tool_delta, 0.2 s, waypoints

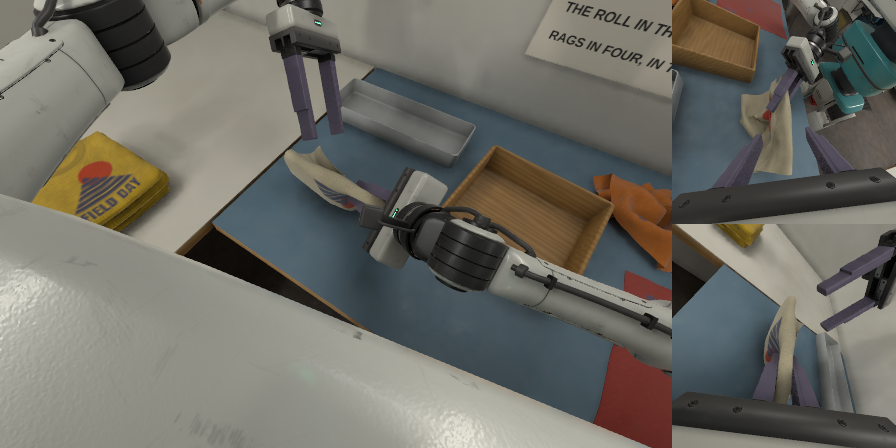R 44 427 330, -35 57 75, 46 -59 66, 20. L -21 347 405, 18 75 -64, -49 -50 -71, 78. Base. Head 22 58. Camera 509, 0 85 53, 100 0 0

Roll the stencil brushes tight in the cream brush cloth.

R499486501496500495494 L495499517493498496500 B500500500
